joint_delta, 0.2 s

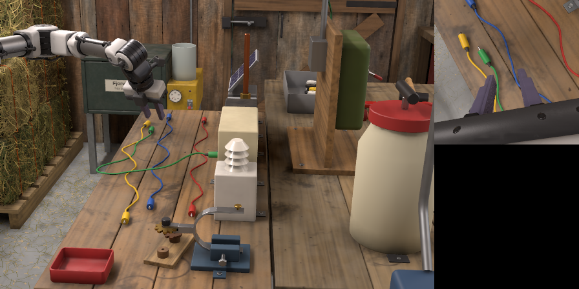R joints -73 88 90 115 -59 -100 -108, 714 223 84, 19 46 -87, 93 -37 1, 34. Torso joints 684. Camera 917 -1412 605, -1 94 -35, 100 2 1

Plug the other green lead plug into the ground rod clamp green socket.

R491524537462473492398500 T499
